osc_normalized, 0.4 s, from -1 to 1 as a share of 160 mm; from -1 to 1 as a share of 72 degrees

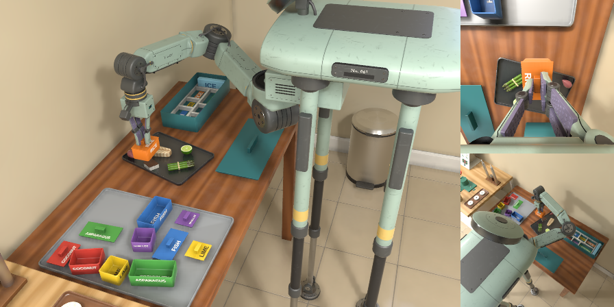R 612 126 143, 0 0 -100, 100 1 0, 11. Base. Camera -110 1132 961, 32 -74 -60, -93 -36 -5

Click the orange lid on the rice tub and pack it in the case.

[0.087, -0.572, 0.007, 0.000, 0.000, 0.000, 1.00, 0.000, 0.000, 0.000]
